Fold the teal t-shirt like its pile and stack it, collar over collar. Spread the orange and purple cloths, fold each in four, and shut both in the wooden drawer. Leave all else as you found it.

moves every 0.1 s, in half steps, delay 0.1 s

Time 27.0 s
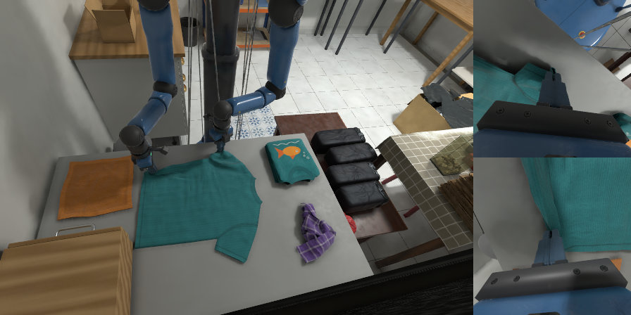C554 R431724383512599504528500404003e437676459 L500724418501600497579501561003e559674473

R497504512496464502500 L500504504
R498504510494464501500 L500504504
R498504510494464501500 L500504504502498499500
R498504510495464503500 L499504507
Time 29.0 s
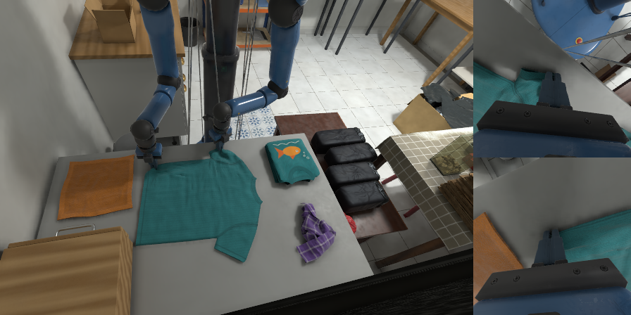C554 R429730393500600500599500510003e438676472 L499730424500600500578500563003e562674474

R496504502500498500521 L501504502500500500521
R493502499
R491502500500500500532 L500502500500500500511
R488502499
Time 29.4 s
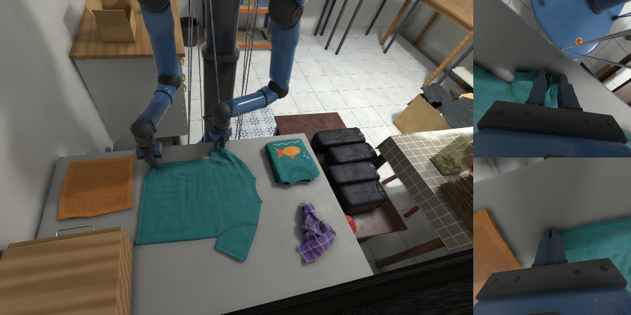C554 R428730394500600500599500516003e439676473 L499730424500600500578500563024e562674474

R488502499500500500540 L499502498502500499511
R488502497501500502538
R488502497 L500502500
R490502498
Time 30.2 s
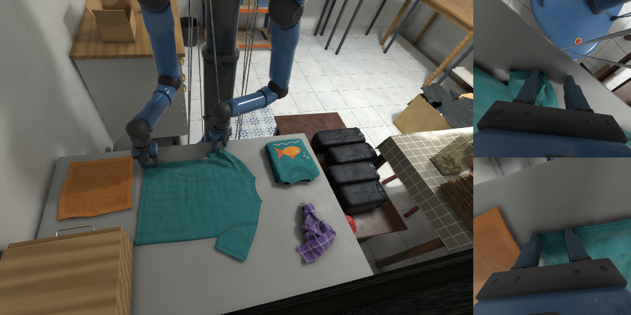C554 R424729393500600500599500516047e439676472 L499729424500600500578500563046e562674473

R500480500 L500480500
hold
R500498500 L500498500
hold
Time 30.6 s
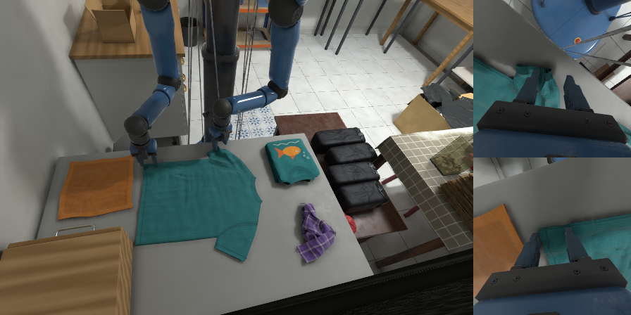C554 R424725393500600500599500516047e439676471 L499725424500600500578500563046e561674473

hold
hold
R500498500500514500497 L499498498500514500497
R499498498500530500495 L496496497500530500500
R499498498500536500500 L496496495500534500500
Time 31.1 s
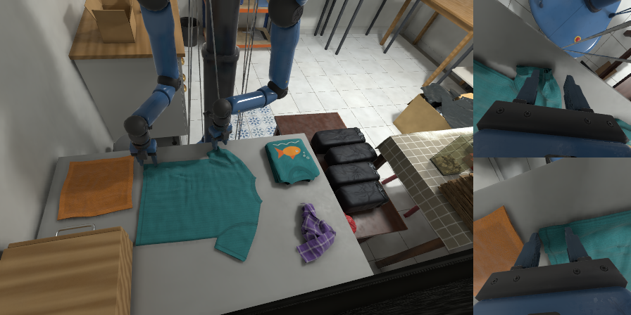C554 R424725393500600500600500508045e439676471 L499725424500600500582500557046e561674473

R499498498500534500500 L496498495500534500500
R499498498499534498500 L497498495500536500496
R500500500499536498495 L498498496500536500494
R500500500500536500500 L498498496500534500500
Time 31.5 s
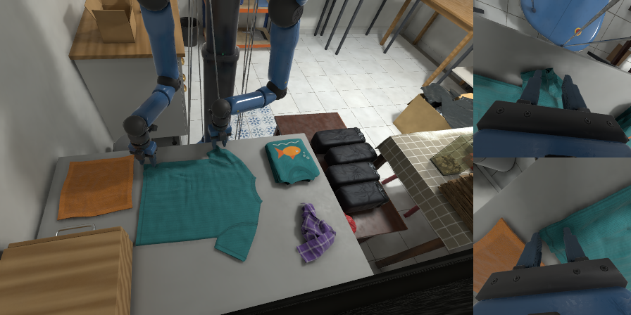C554 R424725393500600500598500481036e439676471 L498724423500600500595500532037e560674472

R499498498500534500500 L498498496500534500497
R499498498500534500500 L498500496500534500500
R499500498500534500496 L499500498500534500500
R499500498500534500500 L499500498500534500500
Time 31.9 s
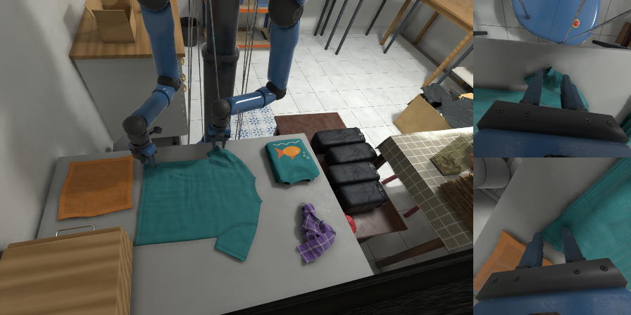C554 R423725392500600500590500456032e438676470 L498724422500600500600500507034e559674472

R498500501500534500500 L498498496500534500496
R498500501500534500500 L500498496500536500500
R499500498500534500496 L501500497500536500500
R499500498500534500500 L501502497500532500500
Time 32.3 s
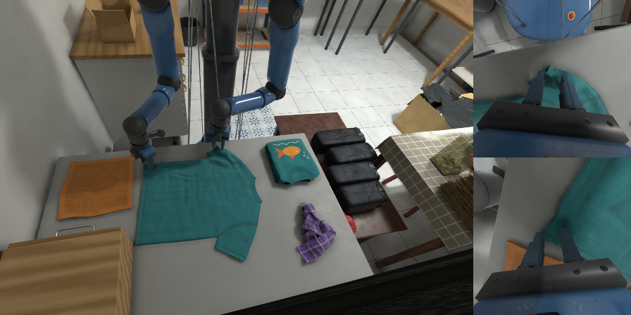C554 R423725392500600500575500434028e438676470 L498724421500600500598500479030e559675472

R499500498500534500500 L501502497500530500497
R499502498500532500500 L501502497500530500500
R499504498500532500500 L501502497500530500500
R499504498500532500500 L500504496500530500497
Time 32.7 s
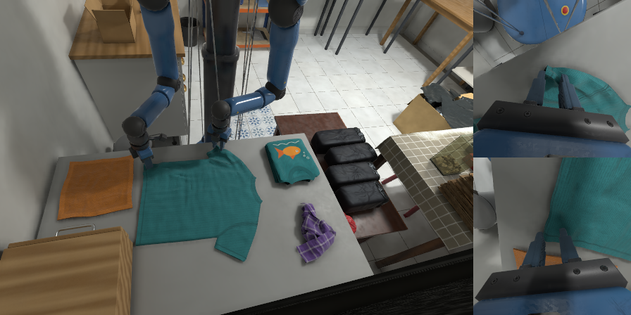C554 R423725392500600500556500417029e438676470 L498725421500600500590500457027e559675472

R499504498500532500497 L500506496500530500500
R499506498500532500500 L501506497500530500500
R497508499500532500496 L502506499500532500500
R497508499500532500500 L502506499500532500500
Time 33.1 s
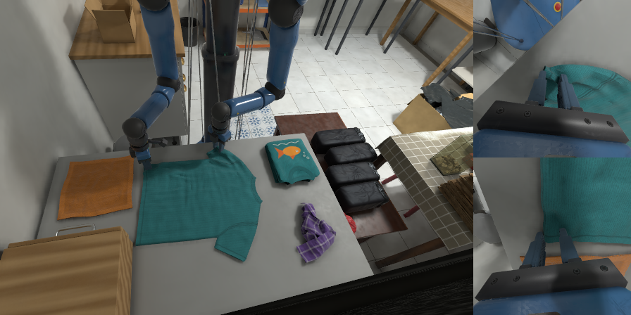C554 R423727391500600500533500406026e438676469 L498726420500600500578500437024e558675472

R500508500500530500500 L502508499500528500500
R502508499500518500500 L502512499500516500500
R500510500500506500500 L503514501
R500514500 L504516503
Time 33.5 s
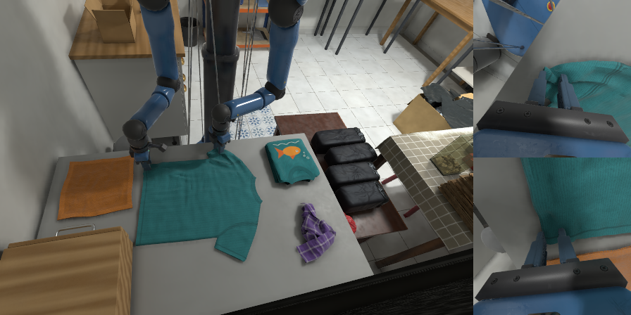C554 R423729391500600500516500401025e438676469 L498728420500600501566500425024e558675472

R500514500 L504516503
R501508502 L501510502
L501506502
R500504500
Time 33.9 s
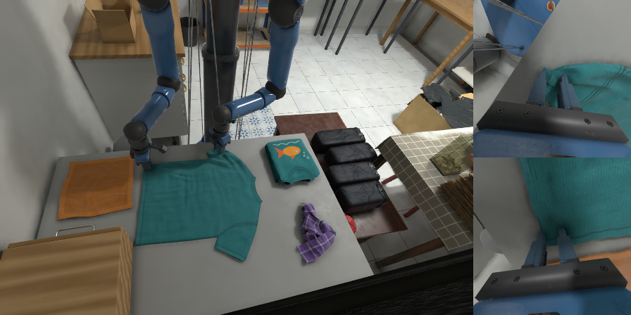C554 R423731391500600500516500401025e438676469 L499730420500600500566500425024e559674472

hold
R500502500500500500495 L501506502500500500495
L501504502
R500504500
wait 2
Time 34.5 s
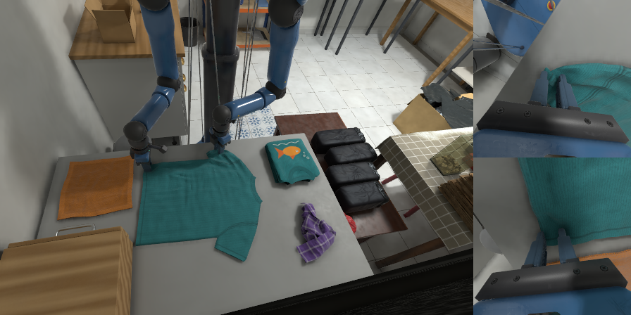C554 R423731391500600500516500401022e438676470 L499730420499600500566501425019e559674473

R500504500502500499497
R500504500502500499490
hold
R501504502500500500509
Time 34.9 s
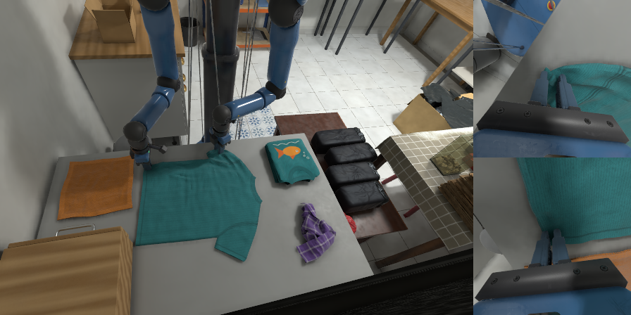C554 R423731391500600500516500401010e438676469 L499730420499600500566501425019e559674473

hold
hold
hold
hold
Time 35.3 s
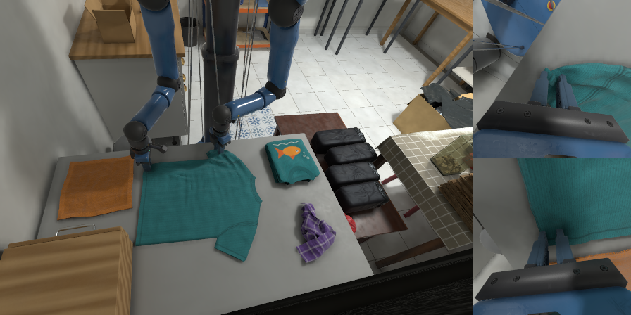C554 R423731391500600499515499401018e438676469 L499730420499600500566501425019e559674473

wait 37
R500504500502498499496 L502504499499500498495
L504504498
R501504497500500500491 L505504496500500500490
R502504495500500500491 L505504496500500500490
R501504493500500500495 L505504496500500500490
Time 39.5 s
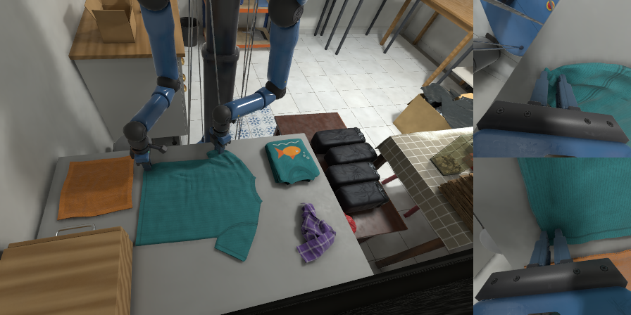C554 R423731391500600500516500401009e438676469 L499730420500600500566500425019e559674473

R500504491 L507504492499500498495
R501504488 L509504491499500498495
hold
hold
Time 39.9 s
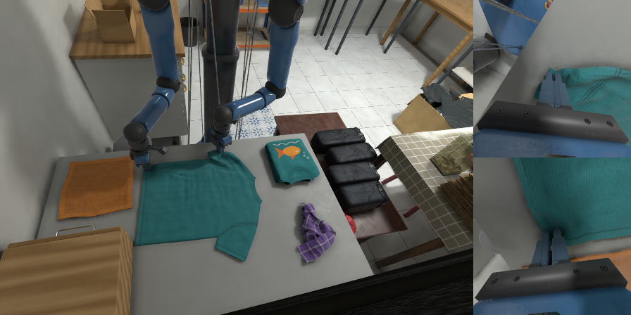C554 R423731389500600499516499401007e438676468 L500730419500600500566500424003e559674473

hold
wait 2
R501500497 L503492492499502498500
R501496497 L504480485497506499500
R500492496 L502472481496508500500
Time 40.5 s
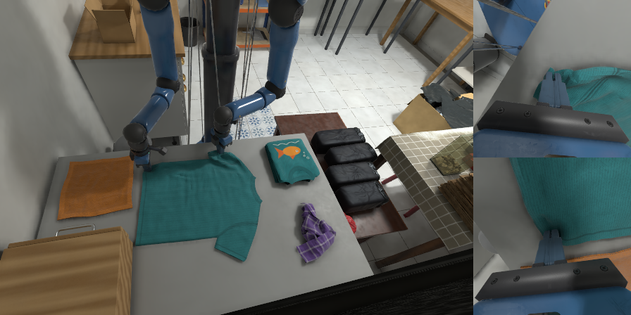C554 R423730389500600499516500401002e438676467 L500729418500600499565499424003e558674473

R501488493 L501468479495510498500
R501488493 L502468477495510498500
R501488493 L503468474496510497500
R502486490503500501500 L505468469496516497500
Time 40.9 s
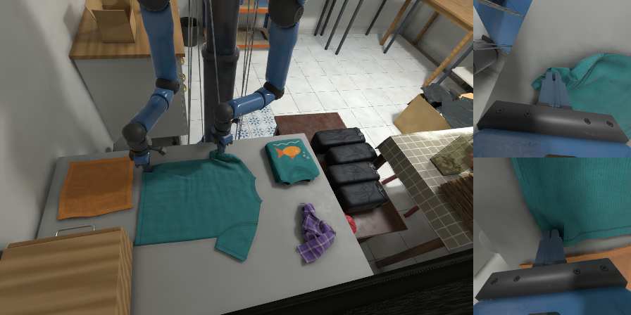C554 R423728387500600500516500401002e438676466 L501723414501600496559496420003e557675472

R502486486 L505464463496522497500
R503484483 L507462457496524497500
R503484483502500499500 L507460453496524495500
R502484481503500501500 L508462450496524495500
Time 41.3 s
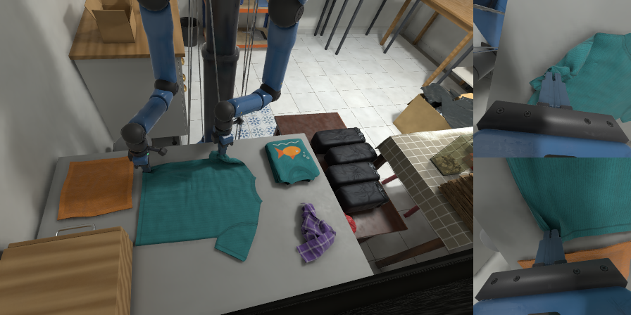C554 R424725385500600501516501401002e437676462 L502715406502600493547493412003e552676468

R502486481503500501500 L508466450496524497500
R502488481503500501500 L508474450496526497500
R503494483503500501500 L508484452496526497500
R505498482504500500500 L509498454501526497500
